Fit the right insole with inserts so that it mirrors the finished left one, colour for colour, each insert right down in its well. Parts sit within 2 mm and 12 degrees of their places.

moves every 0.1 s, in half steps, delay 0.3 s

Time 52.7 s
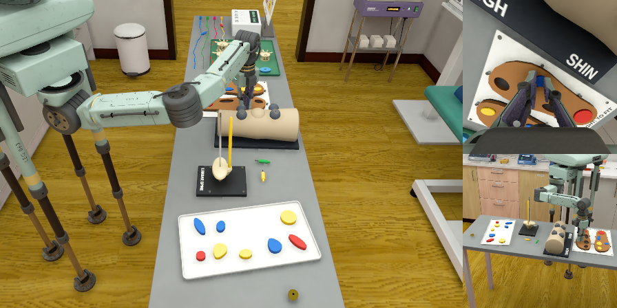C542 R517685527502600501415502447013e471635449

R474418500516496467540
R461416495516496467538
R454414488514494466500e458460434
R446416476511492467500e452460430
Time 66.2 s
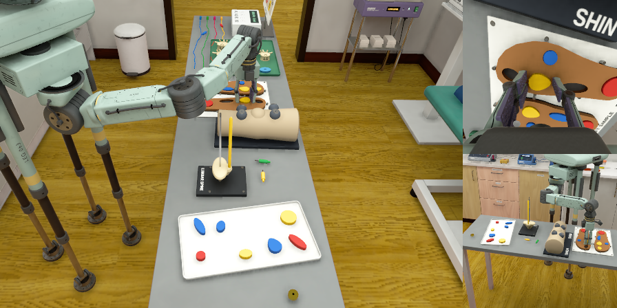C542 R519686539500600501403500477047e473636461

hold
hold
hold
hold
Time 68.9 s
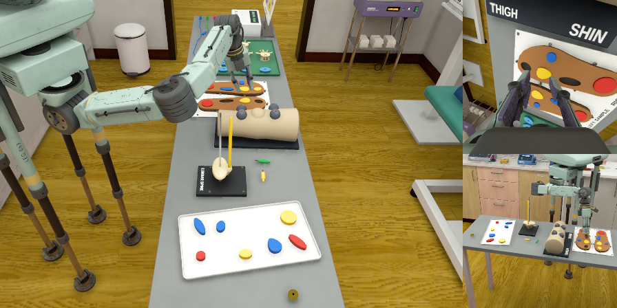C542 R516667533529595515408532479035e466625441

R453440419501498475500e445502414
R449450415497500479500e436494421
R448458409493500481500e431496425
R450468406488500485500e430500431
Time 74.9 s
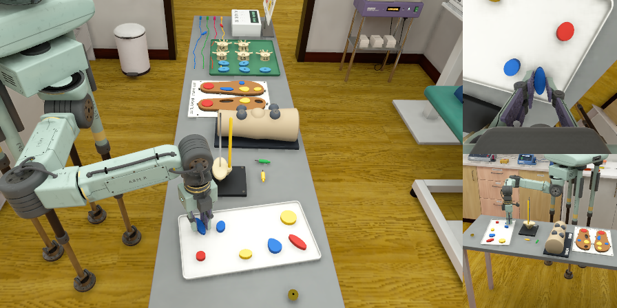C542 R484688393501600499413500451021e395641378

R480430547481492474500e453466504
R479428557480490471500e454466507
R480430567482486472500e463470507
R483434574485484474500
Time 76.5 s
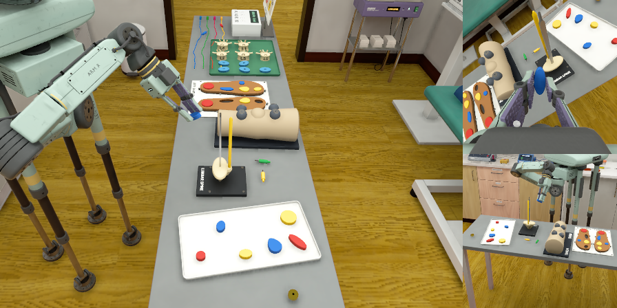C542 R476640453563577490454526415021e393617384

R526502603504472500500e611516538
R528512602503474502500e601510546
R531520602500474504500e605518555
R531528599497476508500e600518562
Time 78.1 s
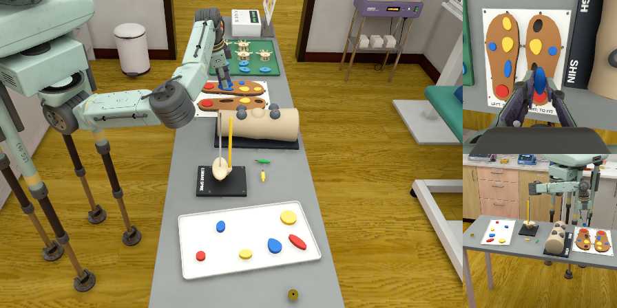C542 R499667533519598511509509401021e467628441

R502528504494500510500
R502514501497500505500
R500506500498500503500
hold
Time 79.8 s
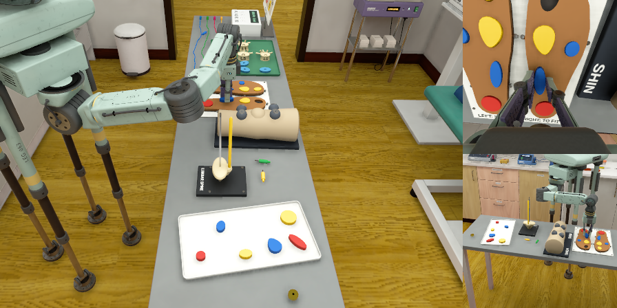C542 R501685539500600500512500401021e472634454

hold
hold
R500510500
R500502500499500502510
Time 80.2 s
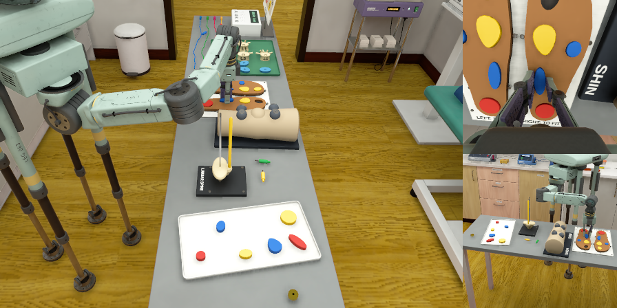C542 R501686539500600500512500401021e472635454

R500500500500500500505
R500500500500500500500
hold
hold
hold
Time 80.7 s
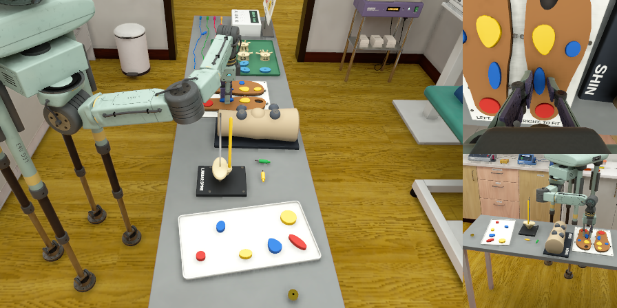C542 R501686539500600500512500401031e472635454

hold
hold
R500498500
R500490500
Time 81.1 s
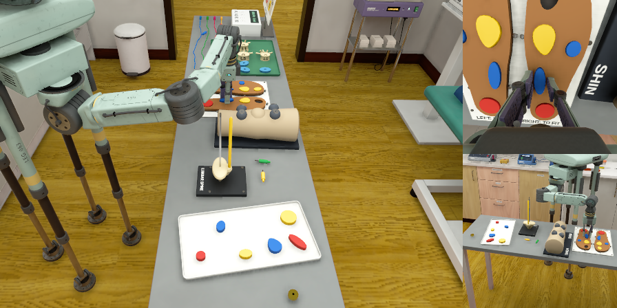C542 R501686539500600500512500401026e472635454

R500480500500500500486e497486501
R500484500e497486501
hold
hold
hold
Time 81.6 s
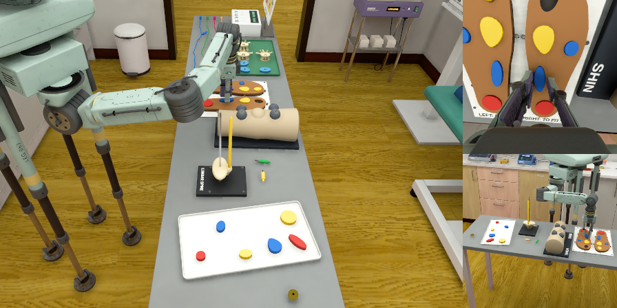C542 R501683539500600500512500401024e472634454

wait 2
R500506500
R500510500
R500512500
R500512500
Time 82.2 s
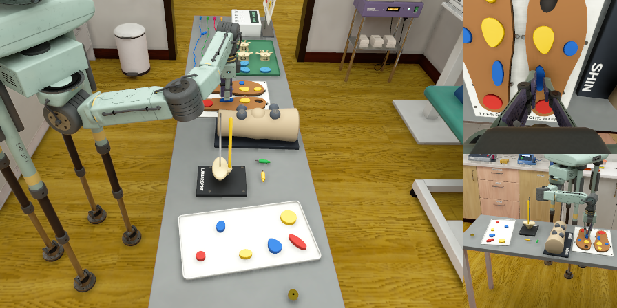C542 R501683539500600500512500401012e472633454

R501514498
R501520498
R501524498
R502526501
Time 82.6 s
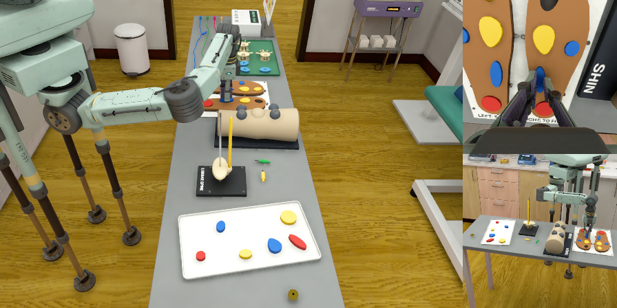C542 R501685539500600500512500401012e472634454

hold
hold
R501514498502500497500
R499502497504500493500
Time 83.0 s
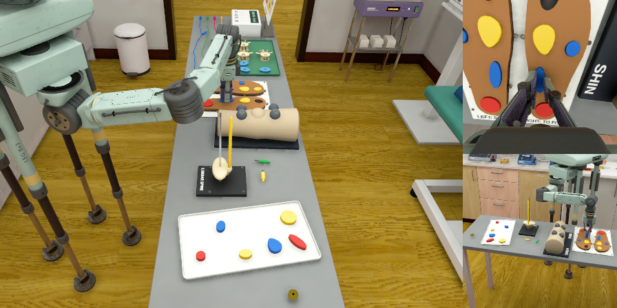C542 R501685539500600500512500401012e472635454

R495482497508500486500
R490456494512500481525e485470460
R479432485516500474500
R468424476518500471500
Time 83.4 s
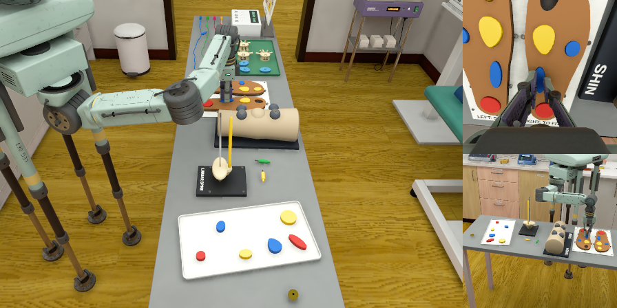C542 R501685539503600502512502401012e472635452

R460422461517500468500
R455424451517500468500e451466411
R452428440514500469500
R455434432512502472500
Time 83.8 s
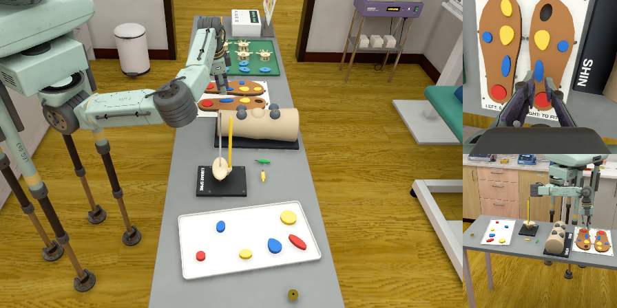C542 R497672535521597513513511401022e467628440

R456440423508502476500
R459446418502502478500
R462450413498504480500e432496427
R467454409495504485500e430500431
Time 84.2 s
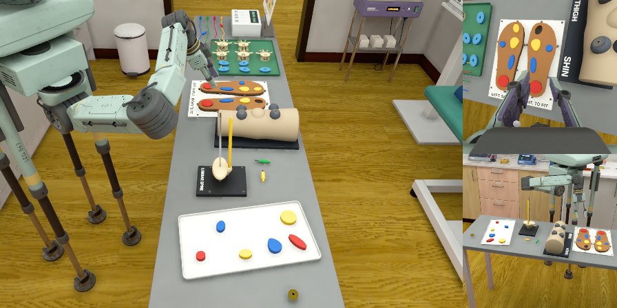C542 R486656523544587524516518403037e455622420

R470460404490506489500
R475466400485506491500
R480470396483506494500
R483474395480508497500
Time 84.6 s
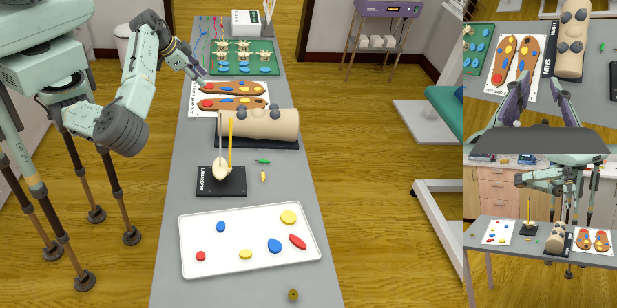C542 R478645504557579523517516403037e440622403

R489478392478508501500e418498458
R493482390477508502500e404490462
R497486387476510501500e394486465
R503492389476510501500e398486475
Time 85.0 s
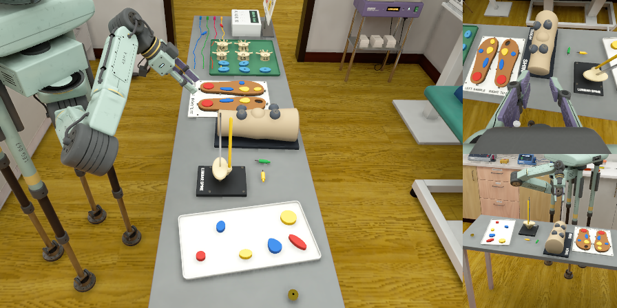C542 R473638481563577511513504401037e426625391

R507496389477510502500e419506478
R511500391480508502500e422508485
R515506392480508502500e420504488
R521508391480508502500e437508492
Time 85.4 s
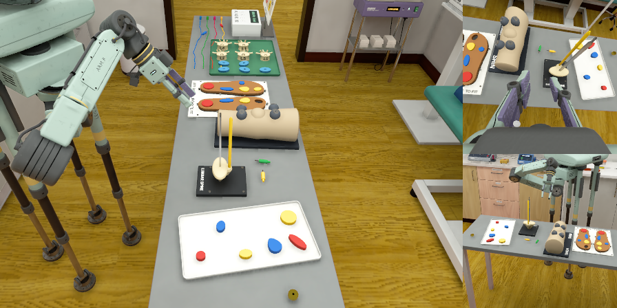C542 R472635457563578494507487401037e404623384

R526514396482506503500e460520492
R531520397483506504500
R534524399487506506500
R538528404490506508500
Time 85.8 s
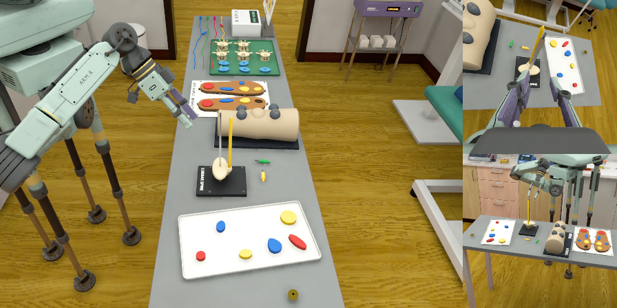C542 R475636433561577479502472404037e388626381

R545534405495506511500e503518495
R546540411500504514500e514514497
R551544414505502519500e530512497
R553548422508502521500e543512499
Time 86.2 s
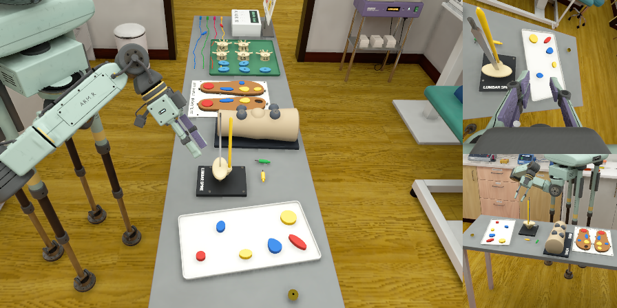C542 R483641411556577469499463407037e384631379

R557554427511502523500e557508503
R559560431515500526500
R561564439518500528500
R558566449522500530500
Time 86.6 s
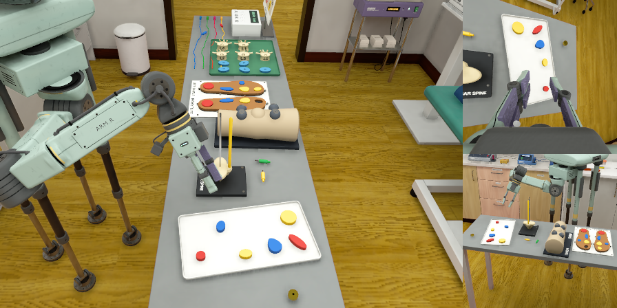C542 R493650392544585470502466406037e389634378

R553568460522500530500
R547566470520500529500
R538558481517500525500
R528550489513500520500
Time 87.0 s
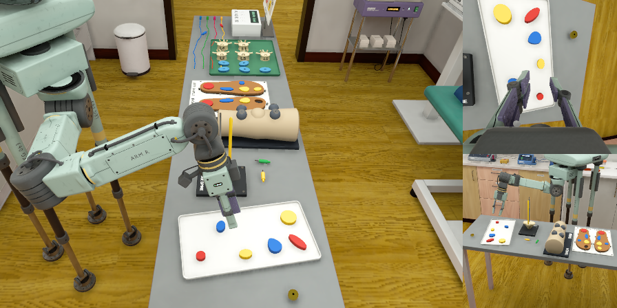C542 R505664377524596483508481402037e406637381

R517538499509500515500e547504522
R510526504506500509500
R503514502502500504500
R502508501501500503500
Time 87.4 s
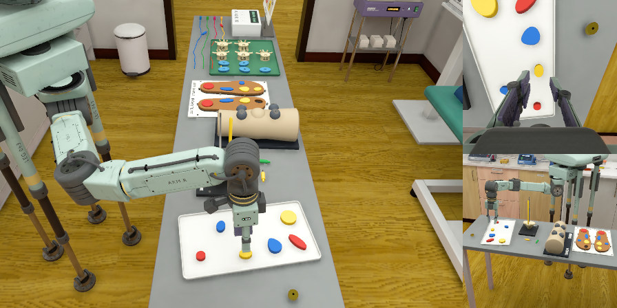C542 R513676372505600497510496401037e424640387

hold
hold
R500500500
hold
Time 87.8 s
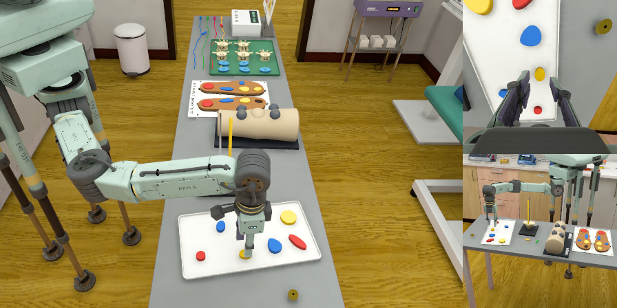C542 R514680372500600500511500401037e428641389

hold
R500510500500502500500
R500522500
R500530500502502501500
R500530500
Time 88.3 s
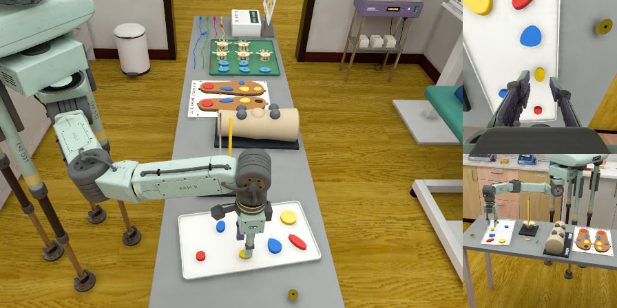C542 R514680372500600500510500401037e428641389

R500526500
R500520500
R502510501
hold
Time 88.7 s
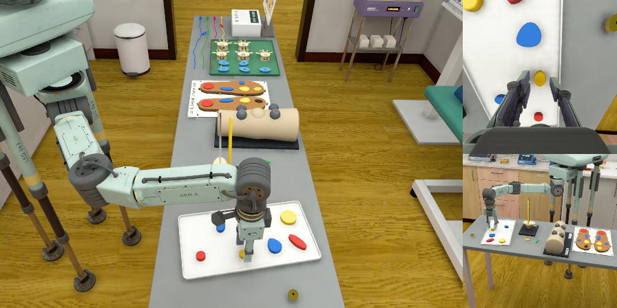C542 R514687372500600501509501400037e428644388

hold
R500500500500500500482
hold
hold
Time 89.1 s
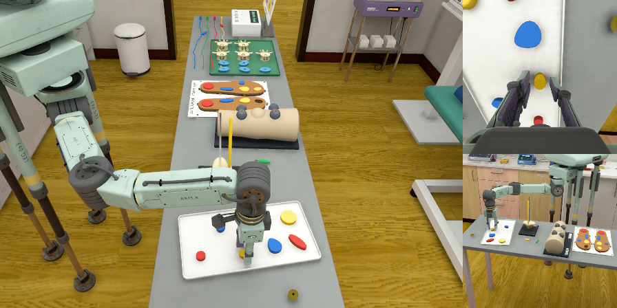C542 R514688372500600500509500400037e427646388

hold
hold
hold
R500500500500500500495
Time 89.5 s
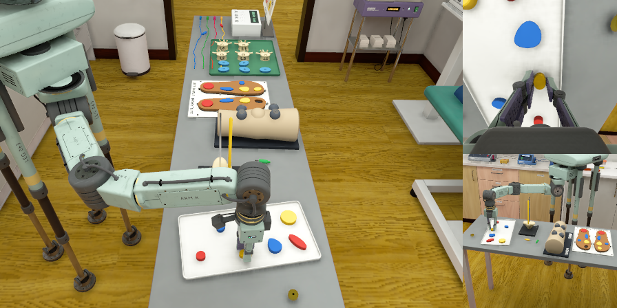C542 R514688372500600500509500400023e428646388

hold
hold
hold
hold
R500492500498500496500
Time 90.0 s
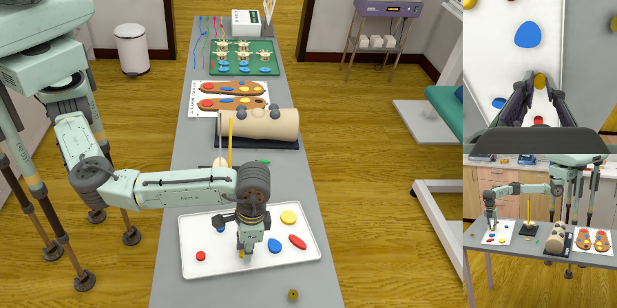C542 R514688372500600500509500400023e427646388

R499480502494500491500
R501464503490502486500e471484487
R502450504487502483500e466478486
R504434509484500476500e456472484
R505424515483500471500e451472484
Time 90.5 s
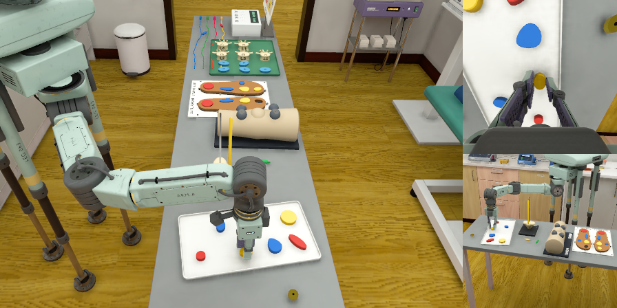C542 R514686372504600497509497400023e425645387

R506416520481502470500e454472488
R509416527482504468500e459472491
R510412537482504468500
R509410543485502467500
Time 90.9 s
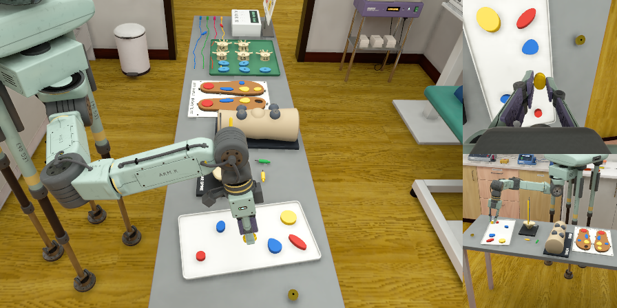C542 R515671375523596484506483402023e416639383

R510410553488502467500
R510414560491502469500e485474502
R510416567495502471500e492472505
R509422574500502474500e500474507
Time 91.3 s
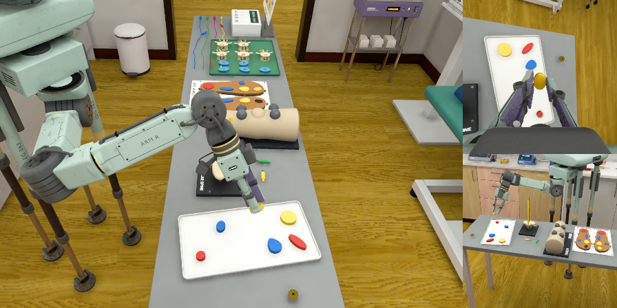C542 R517651383545585472497470405023e409633382

R511430582505500477500e513478510
R510438586509500482500e522478514
R510444593512500484500e529476518
R509452595515498488500e534476521
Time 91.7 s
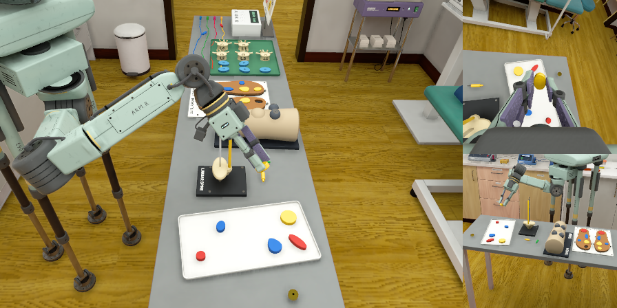C542 R519633399561573469489469406023e407628383

R508462597519498493500e540478523
R509468604521498497500e545478526
R510478605521498497500e546482528
R510488610521498497500e546486528
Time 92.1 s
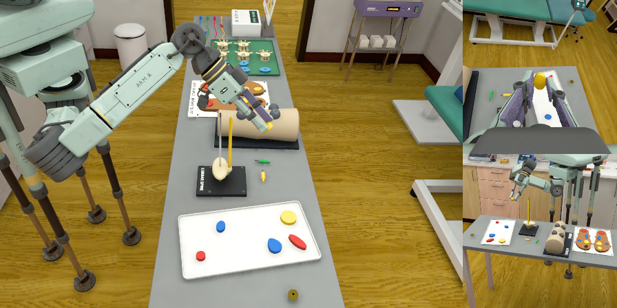C542 R521621420569568476487480403023e413622387

R510496610521498497500e546490528
R510502610523498498500
R509512607523498498500
R510518610523498498500
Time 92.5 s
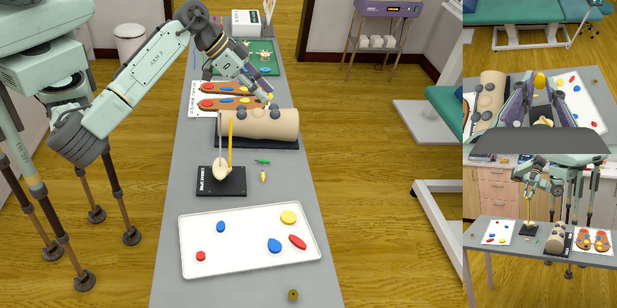C542 R523617443571569488487496401023e423618393

R511526608522498499500e547504531
R510532605522498499500e544506532
R511538601521498501500e546514533
R510544598520498503500e548516537
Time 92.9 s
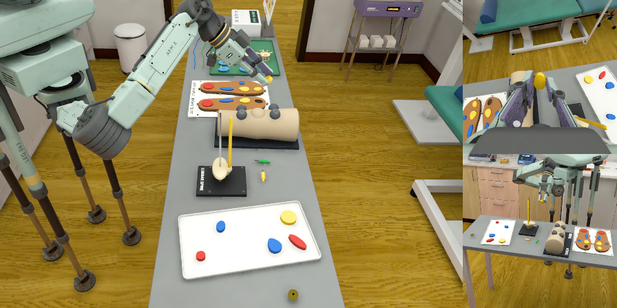C542 R525620467572569500488512401023e434618400

R511548596516498508500e550516540
R509554595515498514500e552516549
R510560591513500520500e552516556
R510562586510502522500e552518560
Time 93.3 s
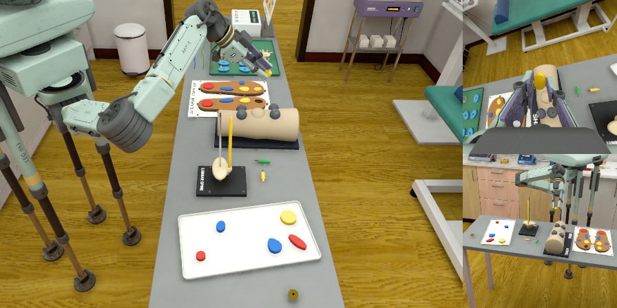C542 R527629489571570511488526404023e444620407

R510566586508502526500e552518568
R508570582503502530500e550518575
R508574578500502535500e547518583
R509574569497502536500
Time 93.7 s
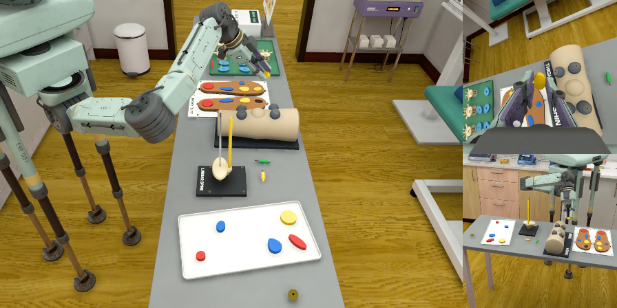C542 R530642509559579517483532407023e456623420

R509572565492502535500
R509570557491502534500
R506570551489502533500
R506568544487502532500
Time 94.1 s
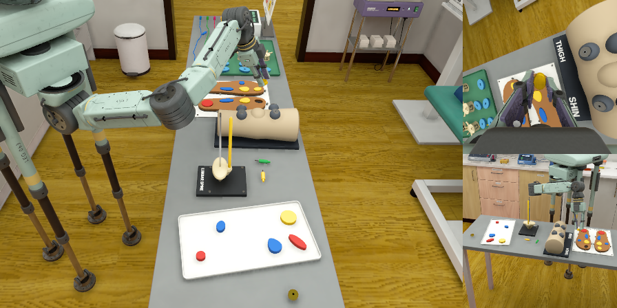C542 R532658526536592514473525407023e466628438

R505562534488500528500
R503548521492500521500e505516564
R500536512493500515500e502510546
R501524506494500510500
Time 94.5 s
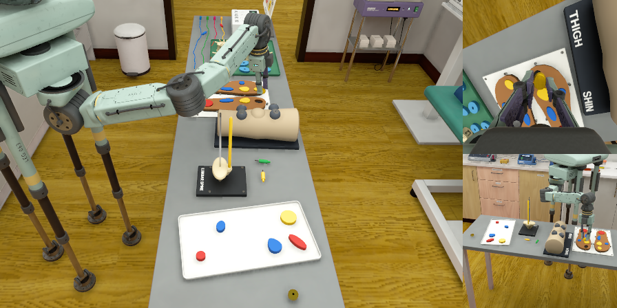C542 R533674536512599505468509406023e472634461

R501514503497502505500
hold
R500502500500500500500
hold
